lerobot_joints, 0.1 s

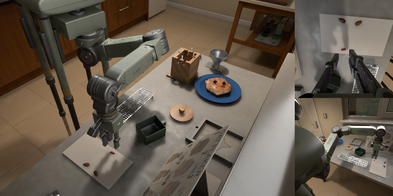R joints -26 110 84 100 69 92 0, 665 -224 71, 0 0 -100, -97 -24 0, 29. Torso joints 591. Base. Camera 1089 -464 711, -53 52 -67, 69 72 1
{"j1.pos": -26.2, "j2.pos": 110.4, "j3.pos": 83.6, "j4.pos": 100.1, "j5.pos": 68.8, "j6.pos": 92.1, "j7.pos": 0.5, "grip.pos": 24, "t1.pos": 591.0, "forward.pos": 0.0, "left.pos": 0.0, "turn_left.pos": 0.0}

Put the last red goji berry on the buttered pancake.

{"j1.pos": -26.2, "j2.pos": 109.6, "j3.pos": 84.6, "j4.pos": 100.9, "j5.pos": 69.8, "j6.pos": 91.1, "j7.pos": 0.2, "grip.pos": 24, "t1.pos": 591.0, "forward.pos": 0.0, "left.pos": 0.0, "turn_left.pos": 0.0}
